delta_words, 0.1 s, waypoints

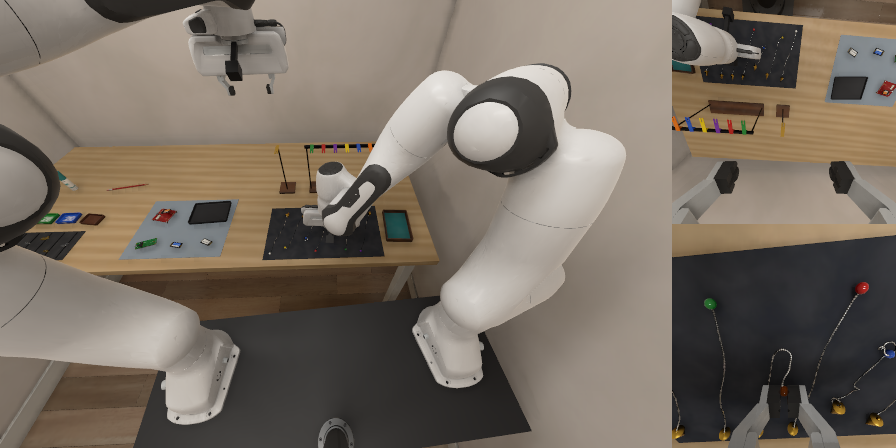R -16 671 511, 0 100 0, -100 0 4, 6. L -210 223 602, 0 100 0, -99 0 -10, 80. Camera 706, 0 78 62, 100 0 0

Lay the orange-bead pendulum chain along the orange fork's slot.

R right 6 up 44 away 20 tipaway 0 close 6 L right 0
